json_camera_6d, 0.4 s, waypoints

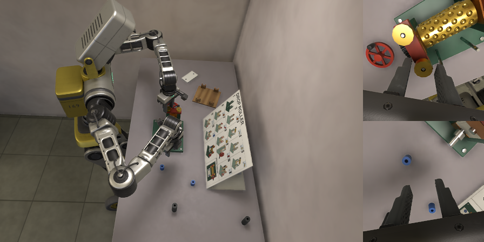R -49 138 1156, -6 59 80, 61 -61 50, 36. L -67 -67 1276, -6 59 80, -66 58 -48, 36. Base. Camera 1166, 6 -59 -80
{"right": {"position": [-0.049, 0.138, 1.156], "rotation": [-0.788, -0.523, 0.326, 0.613, -0.614, 0.498], "gripper": 0.036}, "left": {"position": [-0.067, -0.067, 1.276], "rotation": [0.746, 0.562, -0.356, -0.663, 0.578, -0.477], "gripper": 0.036}, "base": [0.000, 0.000, 0.000]}

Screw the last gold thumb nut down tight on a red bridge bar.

{"right": {"position": [-0.049, 0.138, 1.156], "rotation": [-0.789, -0.522, 0.325, 0.612, -0.615, 0.498], "gripper": 0.036}, "left": {"position": [-0.067, -0.067, 1.277], "rotation": [0.989, -0.074, 0.130, 0.136, 0.801, -0.583], "gripper": 0.036}, "base": [0.000, 0.000, 0.000]}
